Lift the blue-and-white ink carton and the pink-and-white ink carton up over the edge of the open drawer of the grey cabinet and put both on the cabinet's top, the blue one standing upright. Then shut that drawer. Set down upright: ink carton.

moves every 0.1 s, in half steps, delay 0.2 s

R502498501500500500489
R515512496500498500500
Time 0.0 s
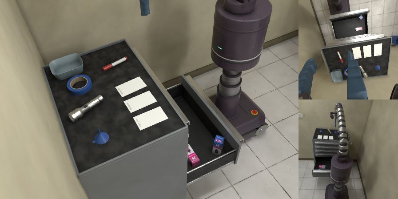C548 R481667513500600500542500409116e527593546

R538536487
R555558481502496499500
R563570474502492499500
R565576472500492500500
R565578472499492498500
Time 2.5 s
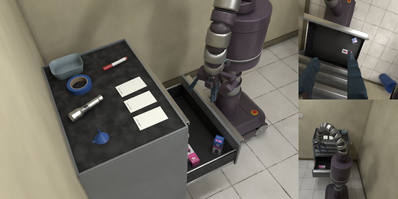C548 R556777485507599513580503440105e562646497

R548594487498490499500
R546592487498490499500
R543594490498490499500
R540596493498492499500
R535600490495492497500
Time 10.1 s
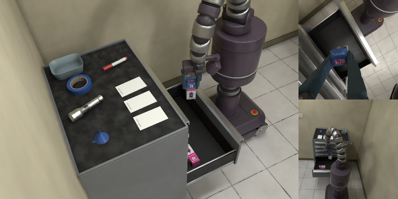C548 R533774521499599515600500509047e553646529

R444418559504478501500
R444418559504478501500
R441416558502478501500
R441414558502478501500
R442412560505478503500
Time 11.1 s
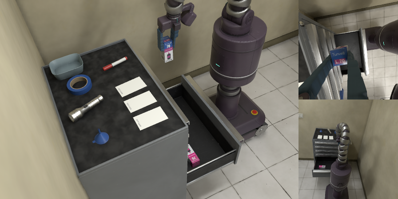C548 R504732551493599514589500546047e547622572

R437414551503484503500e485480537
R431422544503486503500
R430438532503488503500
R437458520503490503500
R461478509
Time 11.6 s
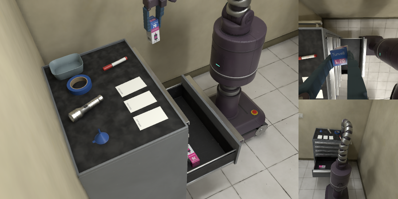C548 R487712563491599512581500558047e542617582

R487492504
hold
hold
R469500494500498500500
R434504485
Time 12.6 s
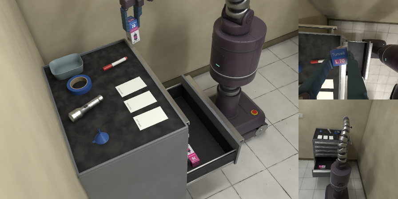C548 R460711558491599513578499563047e521628567

R437520484
R451530489
R472534495
R489528499
R498522501
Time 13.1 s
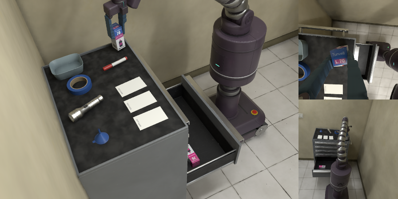C548 R444718555490599513577499564047e509640557

R498510499
R500502500
hold
hold
R502498501500500500533
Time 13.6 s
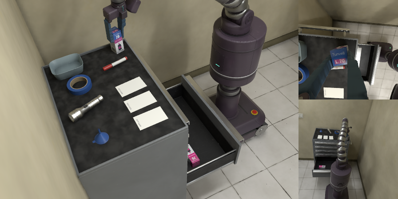C548 R444721555489598513577500564047e509641558

hold
hold
hold
hold
hold
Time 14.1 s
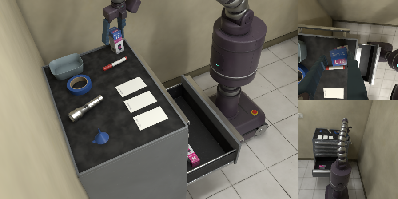C548 R444721555489599513577500564080e509641558

R509494495
R526486489
R542476474
R554464456
R569462450
R587466461499500498500
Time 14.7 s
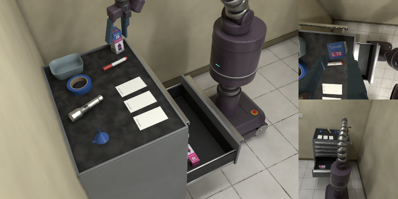C548 R452717549488598513577501564080e516635557

R599478483497502497500
R604490502
R607500512496502495500
R608508509496504493500
R605516504493504491500
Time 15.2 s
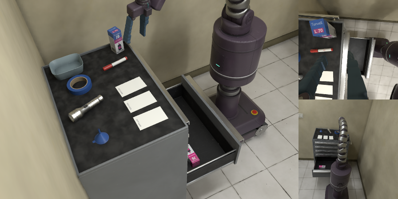C548 R478714545488598513577502563080e536621564

R603526496493504491500
R597538490493504491500
R590552481493504491500
R580564474494504493500
R568576467494504493500
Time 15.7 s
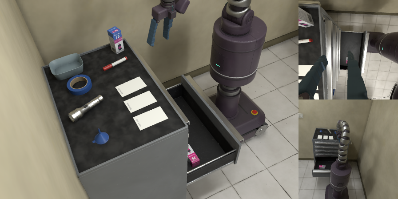C548 R504724543491599508579502561080e550618570

R551582459494504493500
R540590456492506492500
R528588453492506494500
R523594450490504494500
R521596448491504496500
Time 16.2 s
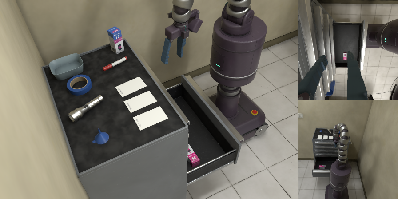C548 R517748532496600505582500557080e548628560

R521592448491504496500
R520590447491504496500
R520588447489506497500
R522594446489506499500
R523594448489504499500
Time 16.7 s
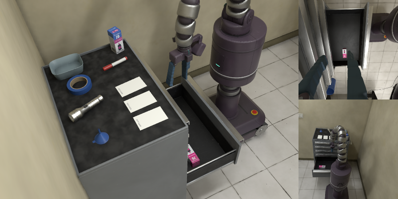C548 R523774518501600500585499553080e540644544

R524592452491504496500
R521592450491506496500
R519592449489506499500
R518594447489504499500
R518594445489504499500
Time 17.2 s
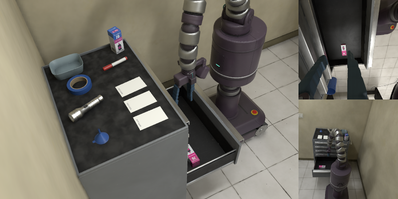C548 R529803503505600494587499549080e534666528

R517592448492504500500
R517594450492504500500
R517598450489504499500
R513596451
R515598458492504500500
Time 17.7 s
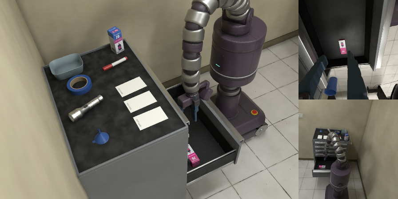C548 R533826490507599490589498546080e532691515

R515600465492504500500e518604474
R511602474e532604472
R503598481495502504500e542602474
R499590490
R495576495495502505500
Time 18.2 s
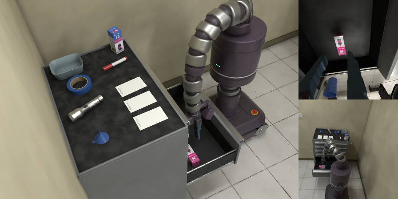C548 R538853481510599486589497545080e538719507

R495552497
R495528497
R496510501
R498500501
hold
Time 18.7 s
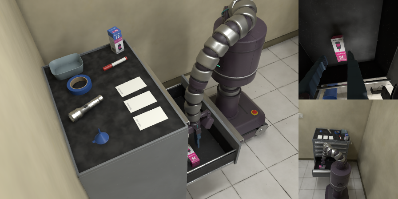C548 R537867480509598485590499544080e544732504

hold
R493524498501502502500
R489550497500504500500
R491562496
R493554498
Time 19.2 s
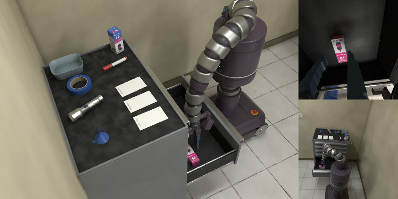C548 R536874479509599486590498543080e546739502

R498544499
R493530496497502503500e485528498
R493520496
R494514500e486514502
Re494508502
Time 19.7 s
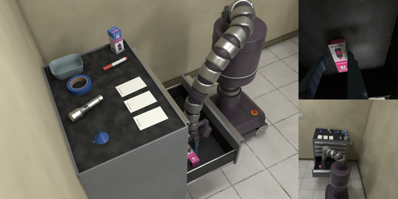C548 R534884478508599485591499542080e545751501

R501500502
hold
hold
hold
hold
R500496500500500500460
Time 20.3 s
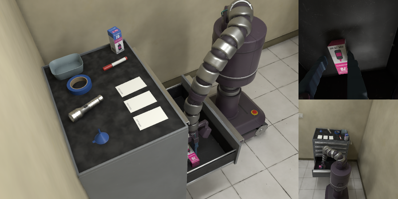C548 R534885478508598484591500542080e545752501

R500496500500500500460
R501496502500500500460
R501498502500500500460
R501498502500500500490
R501496502500500500490
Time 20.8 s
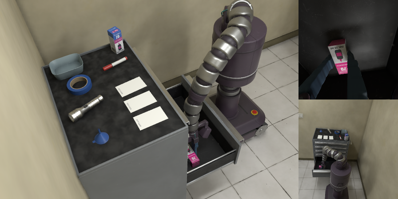C548 R534885478508599485591499542048e545752501

R503484503500500500490
R505462505
R509434510500500500500
R516408514500502500500
R518396520503508497500
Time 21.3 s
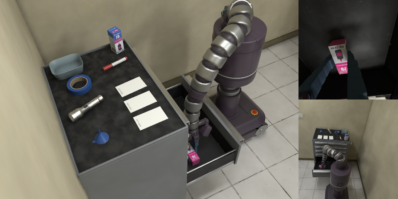C548 R534878479506598483591501541047e543743502

R515394523503512497500
R503396526503516497500
R496392530503520495500
R487390535503522495500
R479390535503522497500
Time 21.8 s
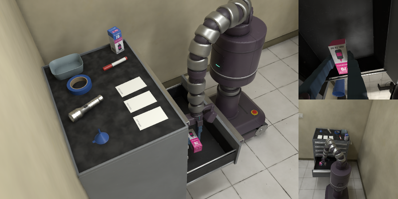C548 R538846486503598481596502527047e535713510

R477390536505524496500
R474394534505528496500
R476394534503530497500
R476390532504530499500
R476390534504532499500e546398514
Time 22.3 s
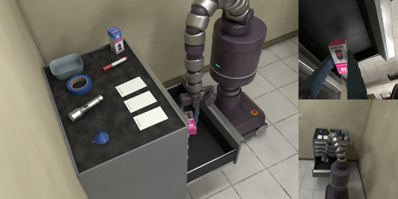C548 R532817494500598481600500502047e534685520

R474394534504532499500e553404512
R474394532504532499500e560408514
R474392532502534499500e569416516
R476396534504532499500
R478394531503532497500
